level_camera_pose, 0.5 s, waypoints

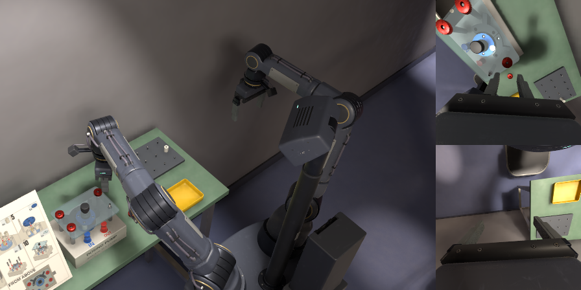R 253 1223 1399, 0 100 0, -74 0 -67, 110. L -181 1300 1094, 1 100 0, -6 0 100, 38. Base. Camera 1479, 9 71 70, 99 -12 0
R563806600500600500426500433110 L455825524501600500494500600038 B500500500

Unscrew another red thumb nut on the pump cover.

L449834522500600500533500594000
